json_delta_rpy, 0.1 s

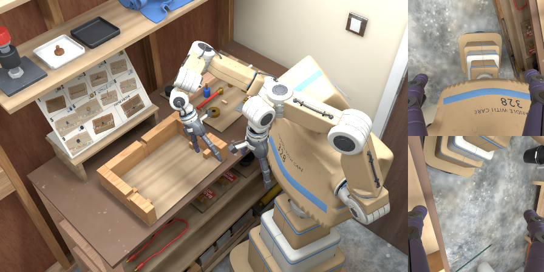R 334 -193 241, -21 44 -88, -21 85 48, 126, tips 0 -74 146, 0 74 147. L 281 44 395, 0 0 -100, 0 -100 0, 126, tips 0 75 146, 0 -74 147. Base. Camera 731 747 1446, -26 -63 -74, -91 42 -4

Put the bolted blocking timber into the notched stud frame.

{"right": {"position": {"x": -0.7, "y": -6.6, "z": -6.6}, "rotation": {"roll": 4.7, "pitch": -0.4, "yaw": -0.1}}}
